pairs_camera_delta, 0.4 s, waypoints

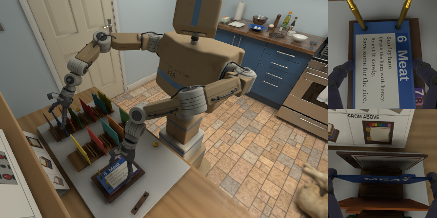R -573 54 925, -48 86 16, -71 -49 51, 126, tips 0 -84 140, 0 83 140. L -200 280 772, -37 87 32, -72 -49 50, 98, tips 0 58 146, 0 -56 147. Base. Camera 786, 4 -74 -67

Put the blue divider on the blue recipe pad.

R: position x=+1 y=-19 z=-17 thumb thumb_x=+0 thumb_y=+5 thumb_z=+3 index index_x=+0 index_y=-8 index_z=+4 | L: position x=+1 y=+0 z=+0 rotation rx=-0.1 ry=+0.0 rz=-0.1 grip=+3 thumb thumb_x=+0 thumb_y=+2 thumb_z=+0 index index_x=+0 index_y=-2 index_z=+0 | base forward=+0 left=+0 turn_left=+0.0
